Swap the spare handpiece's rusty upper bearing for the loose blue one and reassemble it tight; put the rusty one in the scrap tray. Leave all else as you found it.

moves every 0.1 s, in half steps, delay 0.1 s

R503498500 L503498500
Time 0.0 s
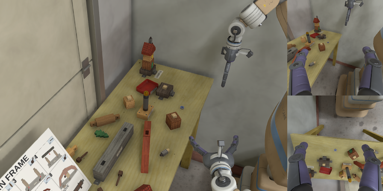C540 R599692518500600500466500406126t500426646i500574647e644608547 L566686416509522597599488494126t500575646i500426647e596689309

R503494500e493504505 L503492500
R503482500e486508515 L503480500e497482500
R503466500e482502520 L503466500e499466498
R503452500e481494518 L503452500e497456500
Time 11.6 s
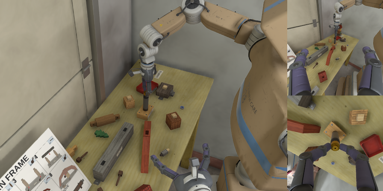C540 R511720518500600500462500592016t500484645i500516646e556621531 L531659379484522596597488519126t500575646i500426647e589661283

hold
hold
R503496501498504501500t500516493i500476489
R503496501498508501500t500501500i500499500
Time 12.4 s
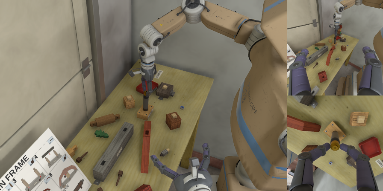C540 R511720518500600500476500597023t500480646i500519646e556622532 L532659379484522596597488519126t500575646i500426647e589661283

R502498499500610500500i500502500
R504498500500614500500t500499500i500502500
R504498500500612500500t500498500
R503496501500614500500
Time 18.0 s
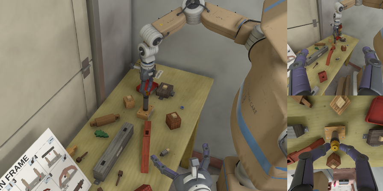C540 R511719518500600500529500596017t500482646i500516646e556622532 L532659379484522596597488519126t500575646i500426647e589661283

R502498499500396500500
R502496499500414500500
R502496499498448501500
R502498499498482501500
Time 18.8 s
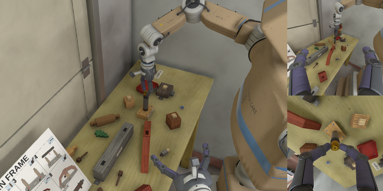C540 R511719518500600500458500591017t500483646i500516646e556620532 L532659379484522596597488519126t500575646i500426647e588661283

hold
hold
R502498499500504500500t500511496i500483493
R502496499500508500500t500504499i500494498
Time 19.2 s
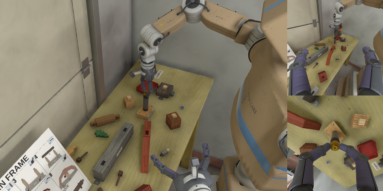C540 R511719518500600500459500591017t500483646i500516646e556621531 L531659379484522596597488519126t500575646i500426647e588661283

R502496499500518500500t500499500i500501500
R502498499500530500500t500497500i500503500
R503498501500562500500t500495500i500504500
R504498500500594500500
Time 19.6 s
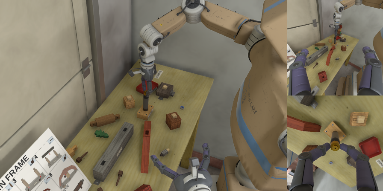C540 R511719518500600500476500597022t500480646i500519647e556622532 L531659379484522596597488519126t500575646i500426647e588661283

R504498500500610500500t500498500i500503500
R504498500500614500500
R503498501500614500500
R503498501500612500500
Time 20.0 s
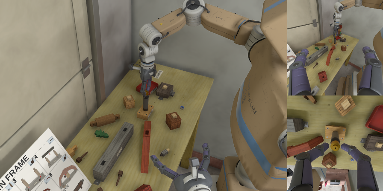C540 R511719518500600500553500585028t500477646i500522647e557626534 L532659379484522596597488519126t500575646i500426647e588661283

R502498499500614500500
R502496499500614500500e497510499
R503498501502616499500e493502494
R503498501500614500500
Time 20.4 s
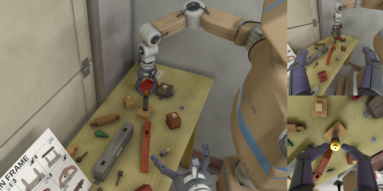C540 R511719518500600500598500520029t500477646i500522647e558628534 L531659379484522596597488519126t500575646i500426647e589661283

R504498499500616500500e495500498
R504498499500616500500e494496496
R502496499500616500500
R503498501500616500500e496498495
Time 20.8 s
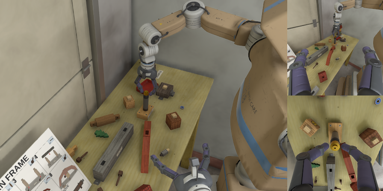C540 R511719518500600500580500440029t500477646i500522647e558628534 L532659379484522596597488519126t500575646i500426647e589661283

R503498501500614500500
R502496499500612500500e494500496
R503498501500614500500e496500495
R502498499500614500500e494498496
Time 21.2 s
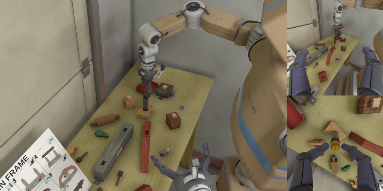C540 R511719518500600500510500400029t500477646i500523647e557628534 L531659379484522596597488519126t500575646i500426647e589661283

R503496501500616500500
R503496501500616500500e497500497
R503498501500616500500 Le500492500
R502498499501614502500e495498498
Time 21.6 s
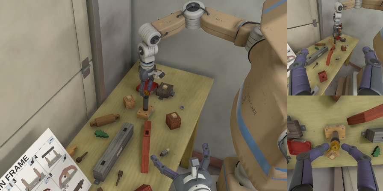C540 R511719519500600500432501426029t500477646i500523647e557628534 L531659379484522596597488520126t500575646i500426647e588661283

R504498499501614502500
R504498500500612500500e497500497
R503498501498614501500
R502496499498614501500e500508500
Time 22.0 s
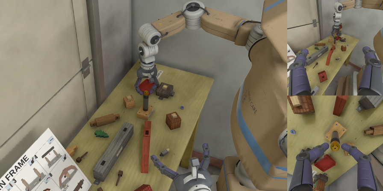C540 R511719518500600500400500499029t500477646i500523647e557628534 L532659379484522596597488519126t500575646i500426647e589661283

R503496501500604500500
R504498500500584500500t500505500i500494500
R504500500500548500500
R503498501500512500500t500505500
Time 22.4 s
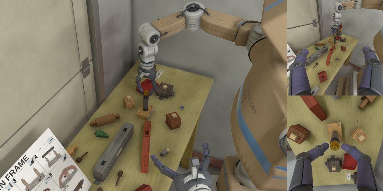C540 R511719518500600500422500563024t500480646i500520647e558631534 L532659379484522596597488519126t500575646i500426647e589661283

R502496499500486500500t500505500
R502496499501470502500t500505498i500492497
R502498499501438502500t500510496i500483493e496484495
R503498501500404500500t500514493i500476489
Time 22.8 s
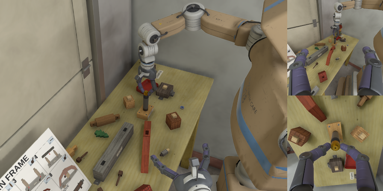C540 R511719518500600500414500551019t500482646i500518647e558629534 L532659379484522596597488519126t500575646i500426647e589661283

R502496499500390500500
R502496499500386500500t500515494
R502496499500386500500
R502496499500384500500
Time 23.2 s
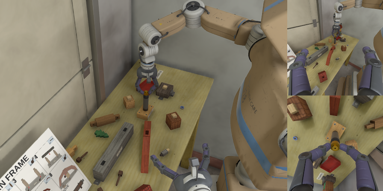C540 R511720518500600500403500475017t500483645i500517646e557626534 L531659379484522596597488519126t500575646i500426647e589660283

R502496499500384500500e495478491
R502496499500386500500
R504496500500386500500
R503496501500386500500e497496497
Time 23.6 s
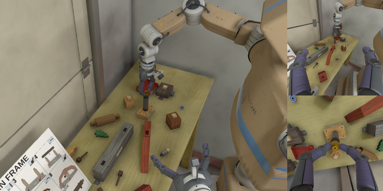C540 R511719518500600500454500411017t500483646i500516646e557622532 L531659379484522596597488520126t500575646i500426647e588661282

R503496501500386500500e497502499
R503496501500384500500e497506499
R504496499500386500500
R504496499500386500500e497500497
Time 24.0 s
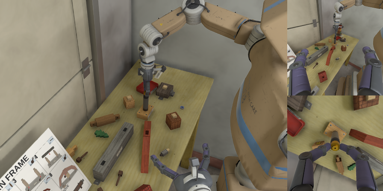C540 R511719518500600500534500406017t500483646i500517646e557623532 L532659379484522596597488519126t500575646i500426647e589661283

R503496501501386502500
R503496501501384502500e500504500
R503496501500386500500
R503496501500386500500e496504495
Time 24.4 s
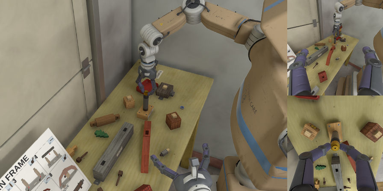C540 R511719518500600500593500462017t500483646i500516646e557623532 L532659379484522596597488520126t500575646i500426647e588661282

R503496501500384500500e497502499
R503496501501386502500
R503496501501386502500e495498493
R502496499500384500500e497500497
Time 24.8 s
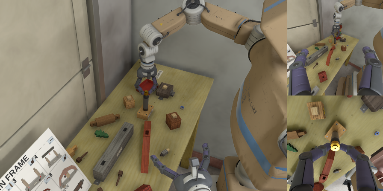C540 R511719518500600500590500543017t500483646i500517646e557622532 L532659379484522596597488519126t500575646i500426647e589661283

R503496501500386500500e496506495
R503496501500386500500
R503496501500386500500e496502495
R502496499501386502500
